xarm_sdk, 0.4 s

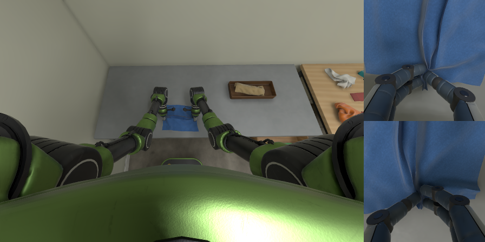R 490 -93 827, 5 0 -100, 100 1 5, 0, tips 0 -13 145, 12 2 147, -12 3 147. L 490 129 827, 5 0 -100, -100 -1 -5, 0, tips 0 6 146, 12 -7 147, -12 -8 147. Base. Head 0 69. Camera 92 0 1759, 36 0 -93, 0 -100 0
right.set_servo_cartesian([489.6, -93.1, 827.1, 177.2, 0.0, 90.8])
right.set_gripper_position(0)
right.move_thumb(0.0, -13.5, 145.3)
right.move_index(11.5, 2.3, 146.6)
right.move_middle(-11.5, 3.4, 146.5)
left.set_servo_cartesian([490.2, 129.1, 827.4, -177.1, 0.0, -89.5])
left.set_gripper_position(0)
left.move_thumb(0.0, 6.4, 145.6)
left.move_index(11.5, -6.5, 146.6)
left.move_middle(-11.5, -7.7, 146.7)
base.move(0.0, 0.0, 0.0)
head.move(0.0, 68.8)

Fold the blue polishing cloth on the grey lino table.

right.set_servo_cartesian([480.6, -93.9, 866.2, 168.3, 0.2, 90.8])
right.move_thumb(0.0, -4.0, 141.8)
right.move_index(11.5, -4.4, 143.8)
right.move_middle(-11.5, -2.9, 143.9)
left.set_servo_cartesian([476.7, 129.7, 866.2, -168.2, -0.1, -89.2])
left.move_thumb(0.0, -2.6, 141.6)
left.move_index(11.5, 0.1, 144.3)
left.move_middle(-11.5, -1.7, 144.5)
head.move(0.1, 68.7)
